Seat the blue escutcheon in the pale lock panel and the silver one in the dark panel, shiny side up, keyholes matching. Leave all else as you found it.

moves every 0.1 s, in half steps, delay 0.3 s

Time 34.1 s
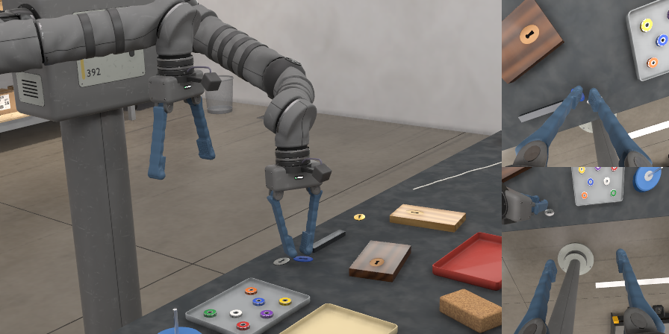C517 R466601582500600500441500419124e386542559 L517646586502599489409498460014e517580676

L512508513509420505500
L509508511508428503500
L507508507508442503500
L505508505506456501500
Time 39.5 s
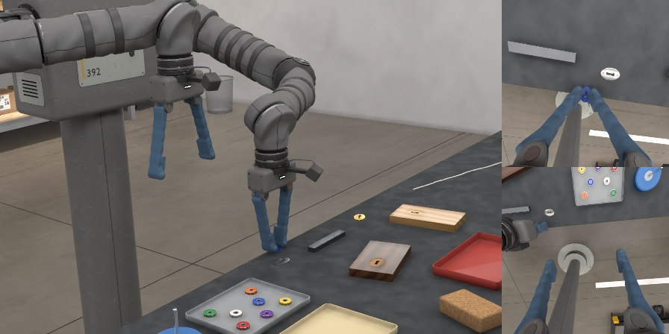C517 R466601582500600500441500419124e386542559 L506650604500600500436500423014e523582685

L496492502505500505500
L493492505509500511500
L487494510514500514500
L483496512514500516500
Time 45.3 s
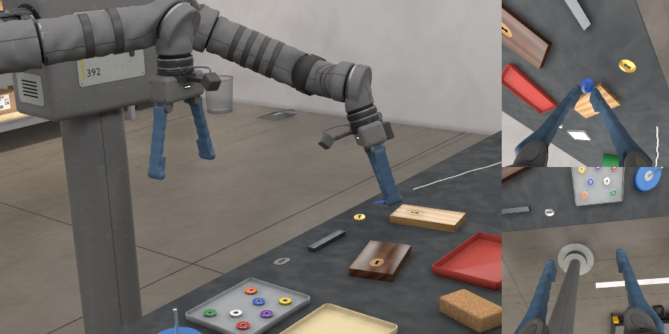C517 R466601582500600500441500419124e386542559 L571637627531593481502520598020e535585720

L553518524515556470500
L540520517510536479500
L532522512
L519522508
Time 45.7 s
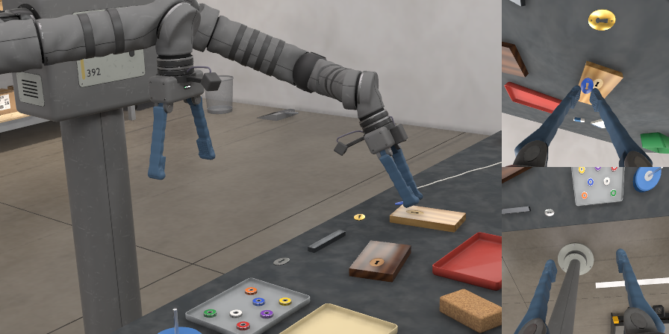C517 R466601582500600500441500419124e386542559 L582640632540588474544506589020e536585729

L511516505
hold
hold
hold
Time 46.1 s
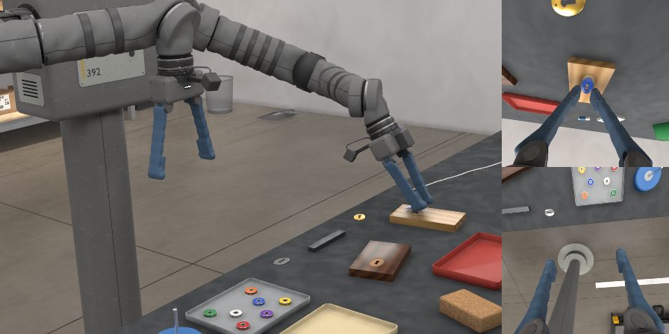C517 R466601582500600500441500419124e386542559 L587643634543586472555500584020e536586732

hold
L500504500500500504500
L500508498503500506500
L502508498
L500508498
hold
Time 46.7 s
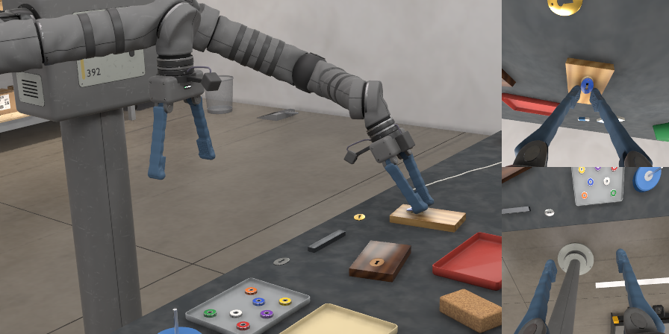C517 R466601582500600500441500419124e386542559 L587644634543586472555500584020e536586732

L500504500
hold
hold
L500500500500500498500
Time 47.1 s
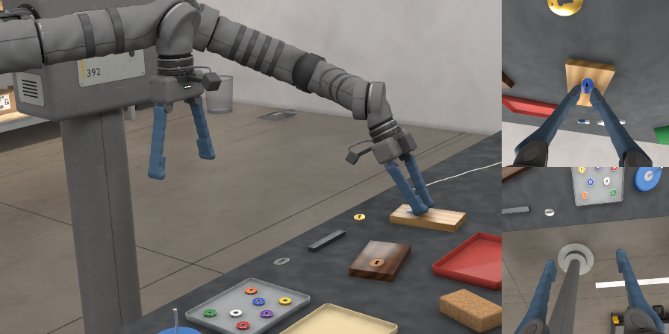C517 R466601582500600500441500419124e386542559 L587645634541587473555500584020e536586731

L500498500498500496500
L498498500
L498498502498500498505
hold
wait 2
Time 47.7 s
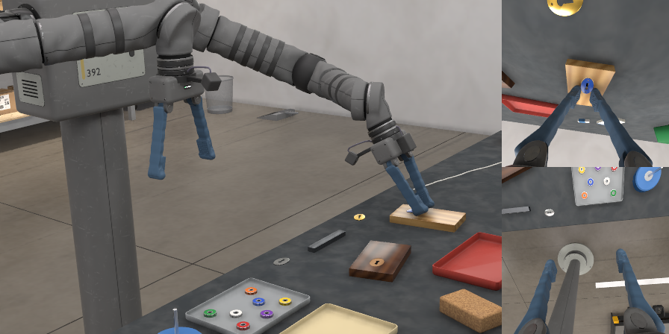C517 R466601582500600500441500419124e386542559 L587645634542586472555500584020e536586732

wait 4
L500496500
L500492500
L500492498
L500496496
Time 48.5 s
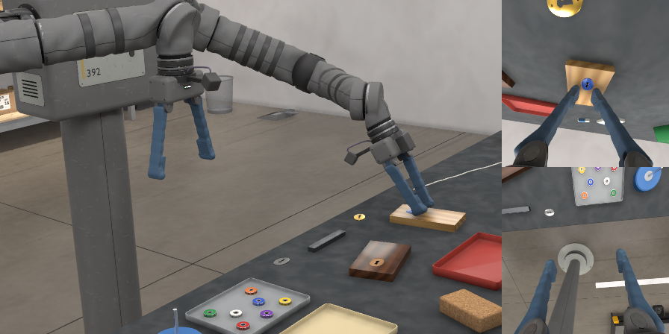C517 R466601582500600500441500419124e386542559 L587645634543586472555500584025e536586732

hold
L502500496
L502500496
L501502494
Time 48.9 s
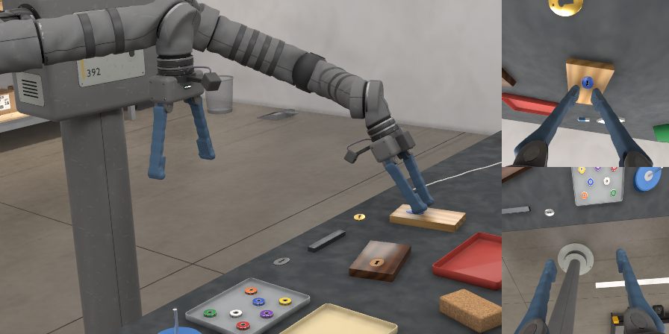C517 R466601582500600500441500419124e386542559 L587644634543586472555500584025e536586732

hold
L500506498
hold
L500506500
